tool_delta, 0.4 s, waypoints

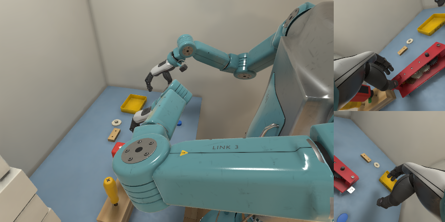R -32 483 743, 0 100 0, -99 0 17, 69, tips 15 4 124, 24 89 125, 6 89 125. L -72 512 491, 0 100 0, 97 0 -23, 29, tips 15 -25 125, 24 -69 125, 6 -68 126. Base. Camera 657, 0 63 77, 100 0 0

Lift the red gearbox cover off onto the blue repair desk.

R500500500500500500501t500500500i500500500m500500500 L500501525501501500499t500500500i500500500m500500500 B500500500
